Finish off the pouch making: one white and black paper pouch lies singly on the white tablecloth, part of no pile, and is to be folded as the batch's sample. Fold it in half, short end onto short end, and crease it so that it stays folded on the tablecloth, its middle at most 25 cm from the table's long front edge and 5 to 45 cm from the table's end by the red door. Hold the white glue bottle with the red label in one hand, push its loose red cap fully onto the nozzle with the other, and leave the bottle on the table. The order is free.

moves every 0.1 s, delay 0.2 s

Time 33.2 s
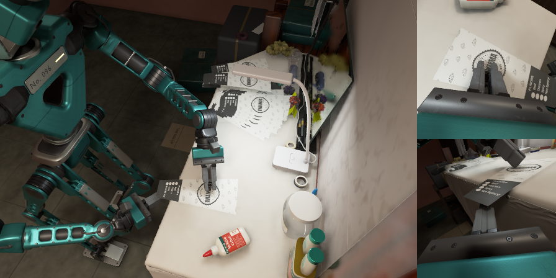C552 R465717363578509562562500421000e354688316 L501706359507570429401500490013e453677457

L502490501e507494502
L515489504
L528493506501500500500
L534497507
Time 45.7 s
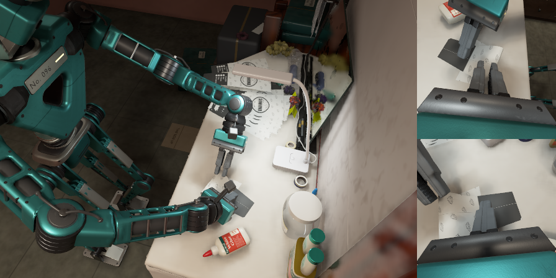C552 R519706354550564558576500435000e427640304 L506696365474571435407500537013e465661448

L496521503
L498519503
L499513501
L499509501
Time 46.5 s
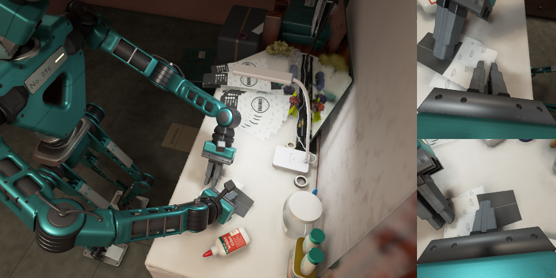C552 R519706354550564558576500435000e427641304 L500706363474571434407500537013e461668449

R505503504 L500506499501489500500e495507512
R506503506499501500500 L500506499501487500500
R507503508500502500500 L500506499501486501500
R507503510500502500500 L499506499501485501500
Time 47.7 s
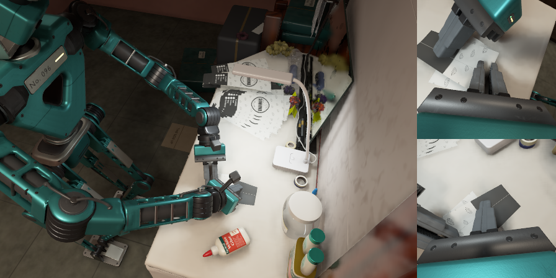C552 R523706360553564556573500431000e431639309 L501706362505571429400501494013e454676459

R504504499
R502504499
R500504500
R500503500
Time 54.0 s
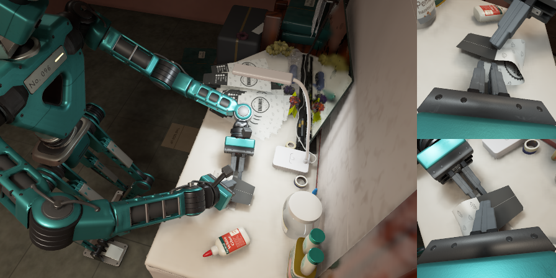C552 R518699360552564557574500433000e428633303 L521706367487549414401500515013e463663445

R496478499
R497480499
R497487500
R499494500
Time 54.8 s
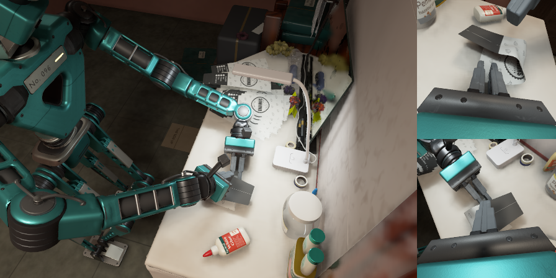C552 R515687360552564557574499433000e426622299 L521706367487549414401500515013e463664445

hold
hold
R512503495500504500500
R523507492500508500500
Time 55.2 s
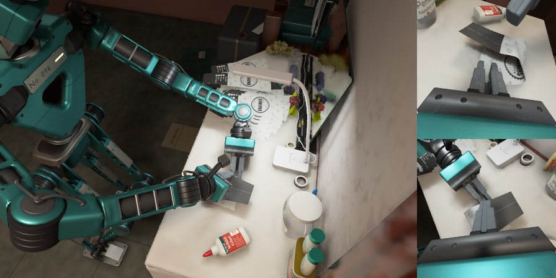C552 R515687360552564557574500433000e426622299 L521706367487549414401500515013e463664445

R525515492500508501500 L499512501502500500500
R522523494500507501500
R515528497500504500500
R508529501
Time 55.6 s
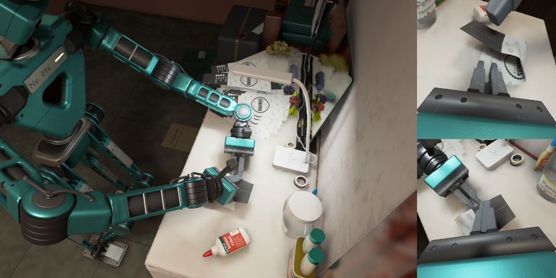C552 R522690357556564552568500427000e430625303 L521706367487549414401500515013e463663445

R503528502
R501525503
R501518503
R501511501
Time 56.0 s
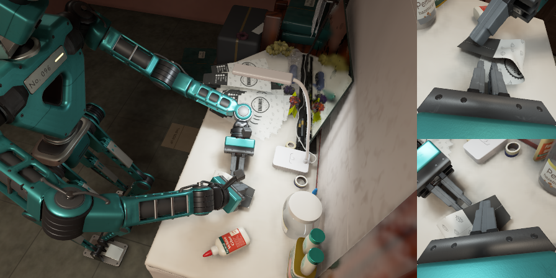C552 R526702357558565550565500424000e432635308 L521706367487548414401500515013e463663445

hold
R500504500
hold
hold
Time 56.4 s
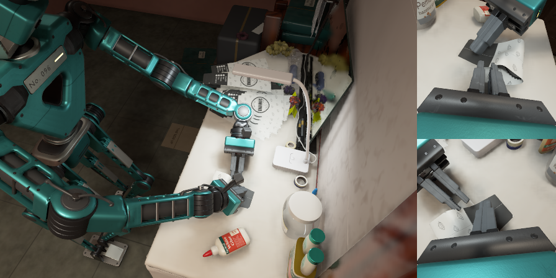C552 R526706358558564550565500424000e432639310 L521706367487548414401500515013e463663445

R498504502500498501500
R495504503500495501500
R492504505500493501500
R490504506500492501500e498502498
R489504506500492501500e498501497
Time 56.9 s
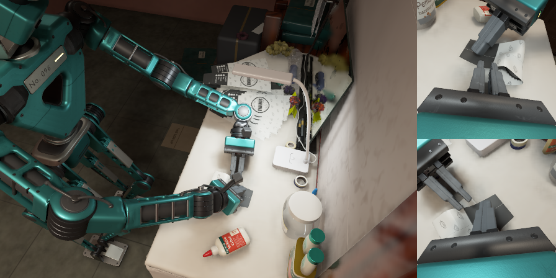C552 R525706359556564552569499427000e431640310 L521706367487548414401500515013e463663445

R488504506500493501500
R486504505500495501500
R486504505500497501500
R489504504500498501500
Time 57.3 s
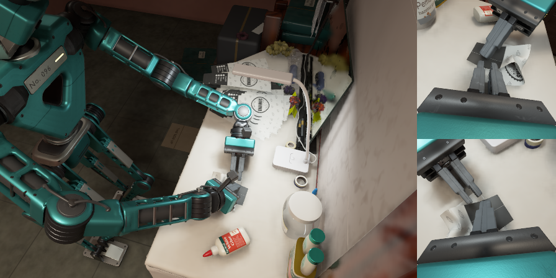C552 R521706361551564558576499434000e430640308 L521706367487548414401500515013e463664445

R492504503
R495504502
R497504501
R498504501500499502500
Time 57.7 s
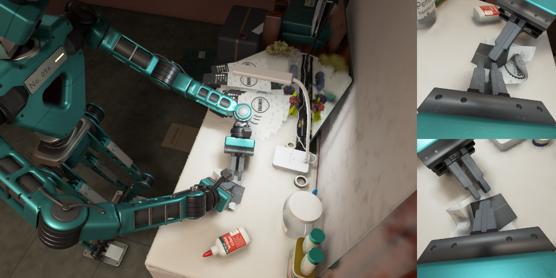C552 R517706363550564559577499436000e429639305 L521706367487548414401500515013e463664445

hold
hold
R498509500
R498513500 L499511501
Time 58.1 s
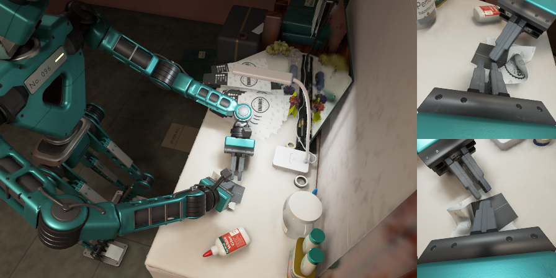C552 R517706363549564559577499436000e429639305 L521706367487548414401500515013e463664445

R497514500 L500506501
L499499503503500501495
L495492509
L489487513501500500487
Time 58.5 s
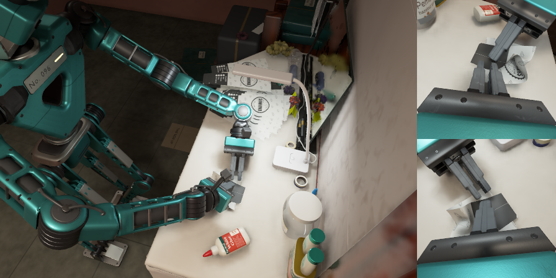C552 R517706363550563560577499436000e428640305 L520706368487550414401500515013e463664446

L481494510
L476501503e486517524
L481506496
L489508492
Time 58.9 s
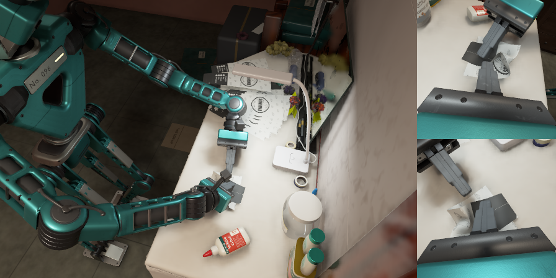C552 R517706363550563560577499436000e428640305 L514702372487551415401500515000e459670456

L492506491
L492504494
L492502498
L491502501
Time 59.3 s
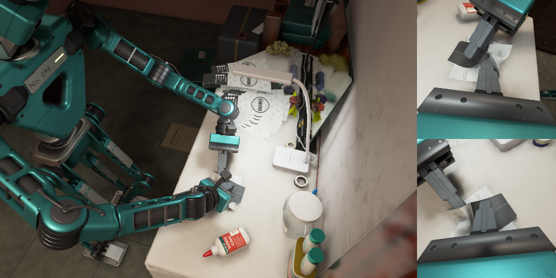C552 R517706363550563560577499436000e428640305 L508704369487551415401500515000e455674458

L491505502
L492507502
L493509502
L495510502
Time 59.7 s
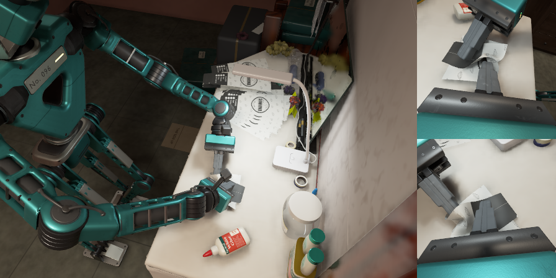C552 R517706363550563560577500436000e428640305 L505704369488550414401501514000e453676460

hold
hold
R498508499 L497510501
R498501498 L498510500
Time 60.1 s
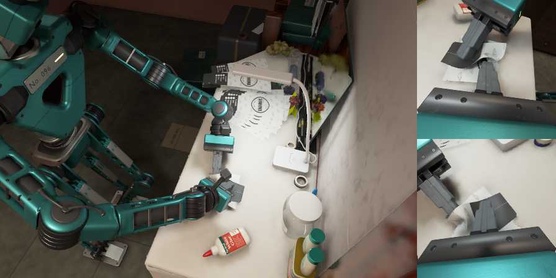C552 R517706363550563560577500437000e428640305 L505705369489549414401501513000e452677461

R499491496499498501500
R499480493499496501500 L498509501
R499474488500494500500
R497476482500492500500
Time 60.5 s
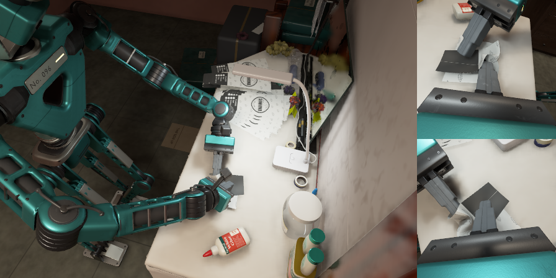C552 R516703362548564560579500438000e428639304 L505705369488549414401500514000e453677460

R496482473500492500500
R495488469500493500500
R494493473500495501500
R496495480500497501500
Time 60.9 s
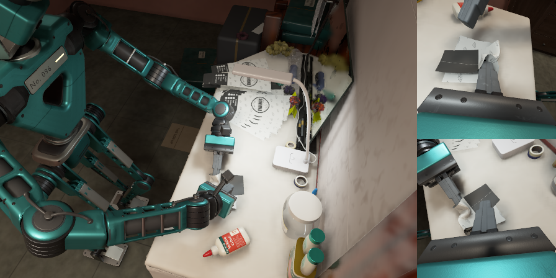C552 R515694352541564565585499447000e425635300 L505705369487549414401500515000e453677460

R499498490500498500500
R500501497
hold
hold
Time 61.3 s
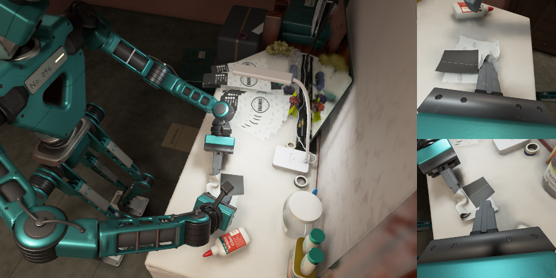C552 R513692345537564567587500451000e423634297 L505705369487549414401500515000e453677460

hold
hold
R500500501
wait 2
L499508501
hold
R501502500500500500510
R502507503500499500508
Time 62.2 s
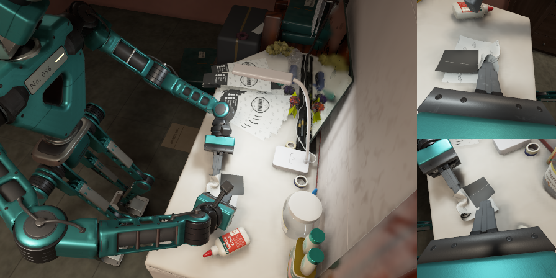C552 R513692345538564567587500451000e423634297 L505705369487549414401500515000e453677460

R504513508500497500514
R507518511500495500500
R508522513500495500512
R506522512500496500500
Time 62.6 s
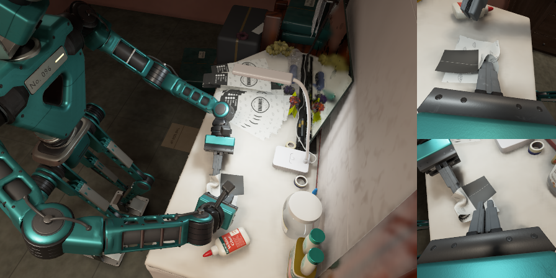C552 R514695348535564568589500454008e425636300 L505705369487549414401500515000e453677460

R505520509
R503518505500499500500
R502517502
R501513501
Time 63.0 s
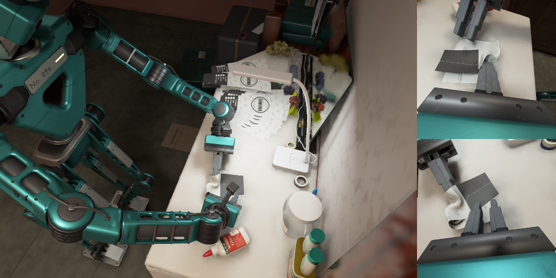C552 R517705352532564570591500459018e430643309 L505705369487549414401500515000e453677460

R500513500
hold
hold
L499504501
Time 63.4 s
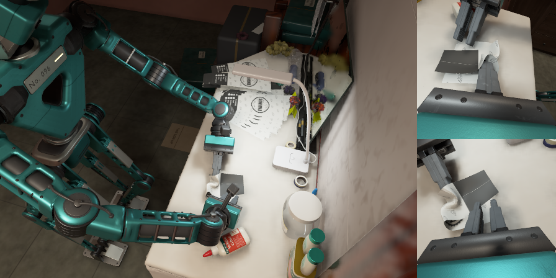C552 R517706353532563571591499459018e431646313 L505705369488549414401500514000e453677460

L499500501
L497496501
L494494501
L492497501
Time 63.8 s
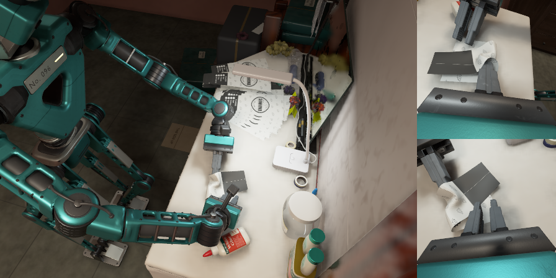C552 R517706353532563571591500459018e431646313 L504705369487550415401500515000e453677461

L491500501
L490502501
L491502501
L492503501
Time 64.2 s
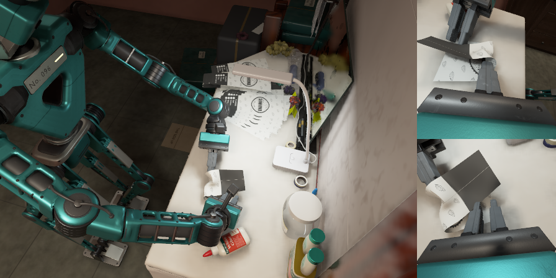C552 R517706353532563571591500459018e431646313 L500703370487551415401500515000e451678464

L492504500
L494504500
L496504500
hold
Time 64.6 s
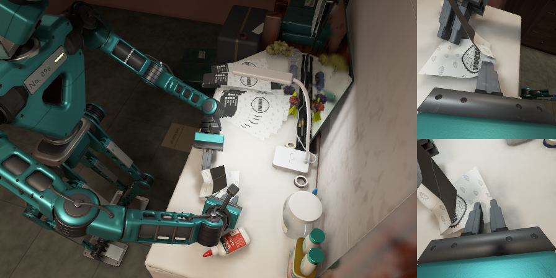C552 R517706353532563571591500459018e431646313 L496704370487551415401500515000e449680466

hold
hold
hold
hold
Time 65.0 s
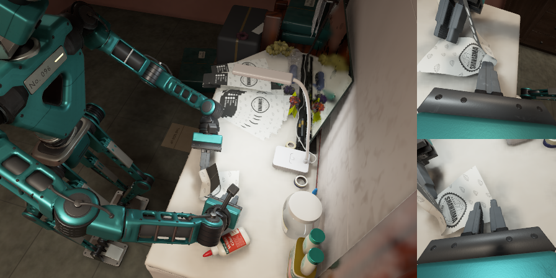C552 R517706353532563571591500459018e431646313 L495704370487551415401500515000e448680467

L502503499
L503503499
hold
hold
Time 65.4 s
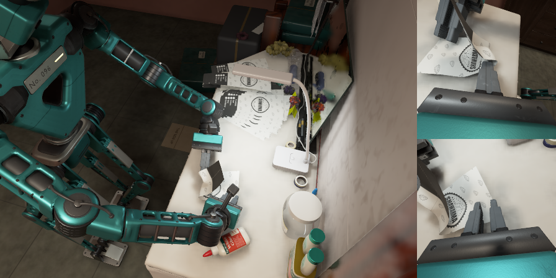C552 R517706353532563571591500459018e431646313 L495705370487551415401500515000e448680467

hold
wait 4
R499515500 L498502498
R499516500 L495502497
L493502497
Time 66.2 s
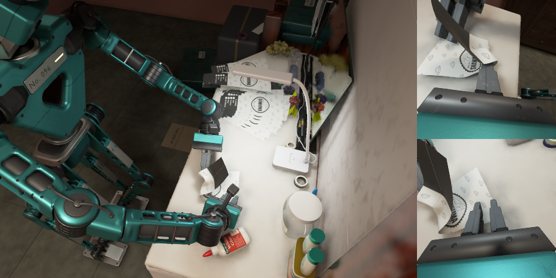C552 R517706353532563571591500459018e431646313 L495704370487551415401500515000e448680466

L492503497
L491503497
L491503498
L492503498
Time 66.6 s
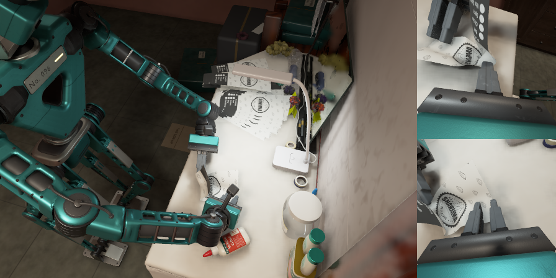C552 R517706353532563571591499459018e431646313 L491705369487551415401500515000e446681467

L494503499
hold
hold
hold
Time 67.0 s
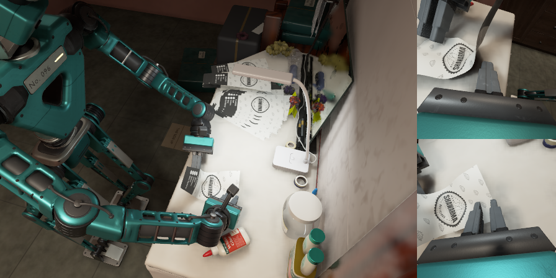C552 R517706353532563571591499459018e431646313 L488705369487551415401500515000e444683468

hold
hold
hold
hold
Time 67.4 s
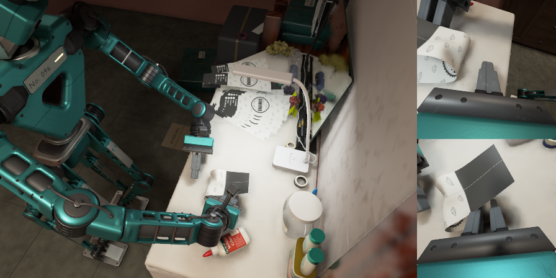C552 R517706353532563571591500459018e431646313 L488705369487551415401500515000e444683468

hold
hold
hold
hold
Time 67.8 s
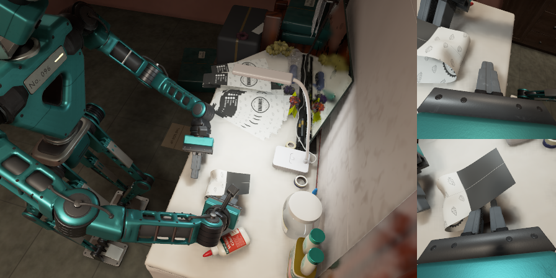C552 R517706353532563571591500459018e431646313 L488705369487551415401500515000e444683468

L506499508
L511497517
L519496523500501500500
L526497523500502500500
L532499516500503500500
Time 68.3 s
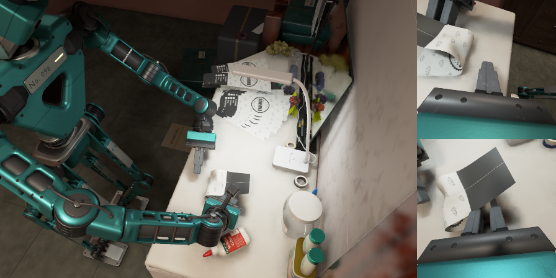C552 R517706353532563571591499459018e431646313 L491704374487551415401500515000e444682471

L536501506500504501500
L535503495500505501500
L531504487500505500500
L521504480501504500500
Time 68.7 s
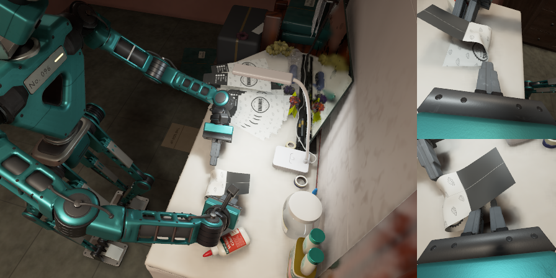C552 R517706353532563571591499459018e431646313 L505703379482550415402500520000e452677468

L510504476501503500500
L501505475501503500500
L496504476500503500500
L492503481500502500500
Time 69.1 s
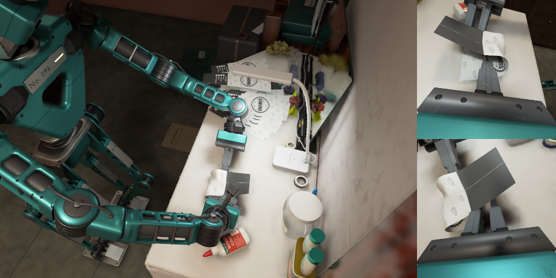C552 R517706353532563571591499459018e431646313 L511704370477550417404500527000e461668453

L489503488
L488502495
L489501499500500501500
L490500501
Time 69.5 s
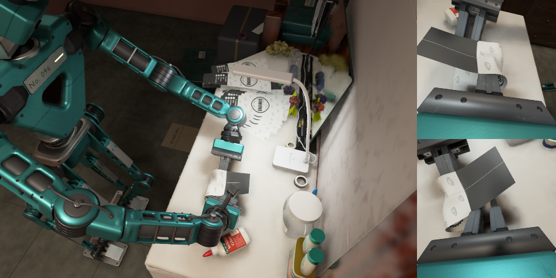C552 R517706353532563571591500459018e431646313 L507704363474551418404500530000e460668448

L490499501e496506511
L490500501e496505511
L490501500
L490503500
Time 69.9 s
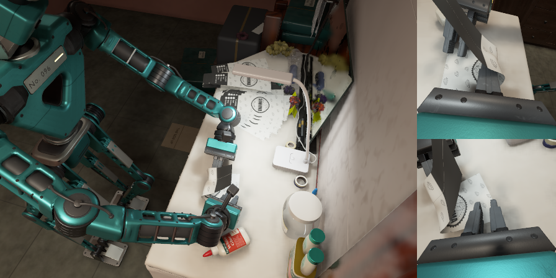C552 R517706353532563571591500459018e431646313 L502703363474550418404500530000e457672452

L492504501
L493507501
L495508500500501500500
L498509500
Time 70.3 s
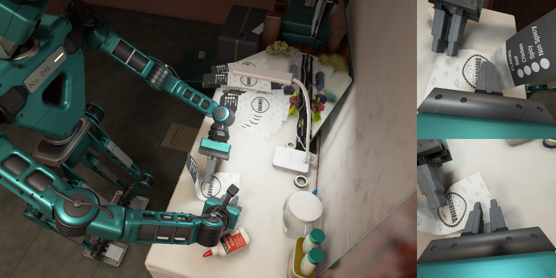C552 R517706353532563571591500459018e431646313 L497704364474550418404500530000e455674456

L500508499
L501506499
hold
hold
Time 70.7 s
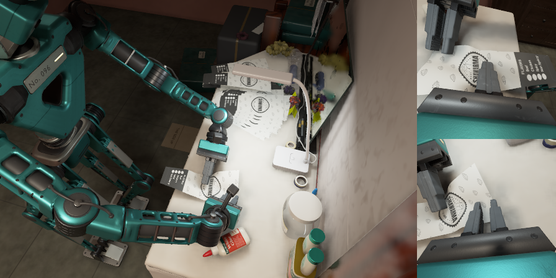C552 R517706353532563571591499459018e431646313 L496706364474550417405500530000e454676456

hold
hold
hold
hold
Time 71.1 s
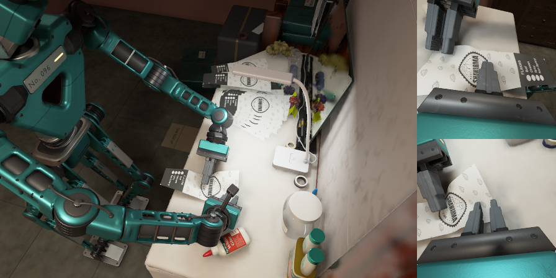C552 R517706353532563571591499459018e431646313 L496706364474550417405500530000e454676456

hold
hold
L502501500501499500510
L503498500501498500516
L507498501501495501500
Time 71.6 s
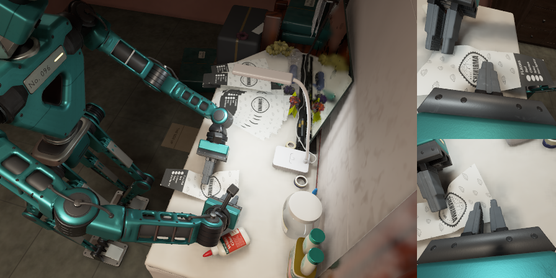C552 R517706353532563571591499459018e431646313 L496706364474550417405500530000e454676456

L510499502500492501524
L509503503500493500500
L506506502500495500500
L504507501500497500500
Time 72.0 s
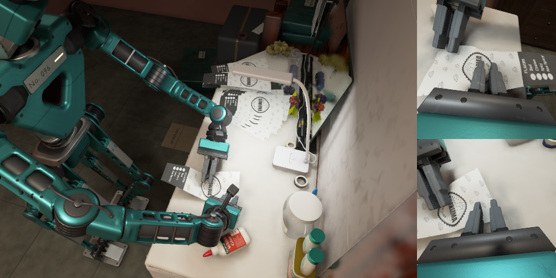C552 R517706353532563571591500459018e431646313 L498705364480550416403500523016e453676458

L503507500
hold
hold
L503501500
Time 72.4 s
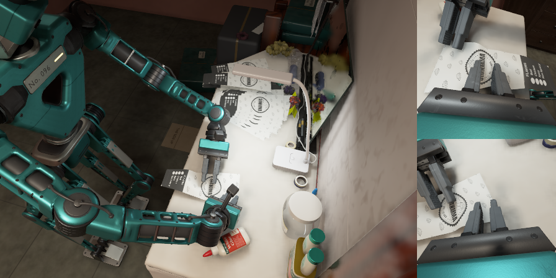C552 R517706353532563571591499459018e431646313 L499706365484550415402500519024e452677459

L505495500501499500497
L514489501501498500500
L524487504500498500492
L531491505500498500500
